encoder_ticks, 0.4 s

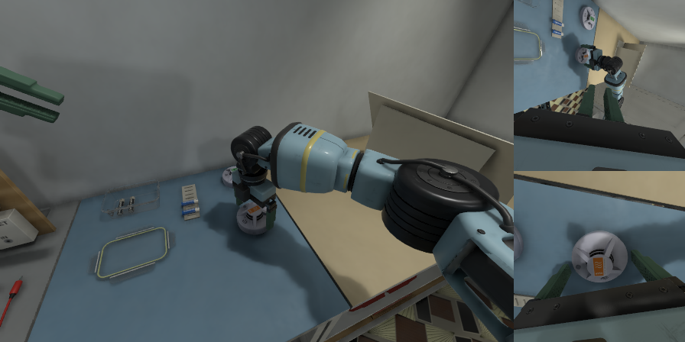R joints 117 1 -94 58 -89 86 103, 594 10 36, -1 -1 -100, -72 -69 1, 110. L joints 111 66 -40 101 -59 84 -115, 490 287 370, 30 -74 -60, 21 -56 80, 18. Torso joints 375. Base. Camera 212 0 471, 79 0 -61, 0 -100 0
3379,2059,974,2703,1031,3022,3217,110,3311,2796,1592,3194,1373,3007,742,18,375,0,0,2048

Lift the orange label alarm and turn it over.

3365,2057,967,2698,1022,3008,3214,110,3311,2796,1592,3193,1373,3007,742,18,376,0,0,2048
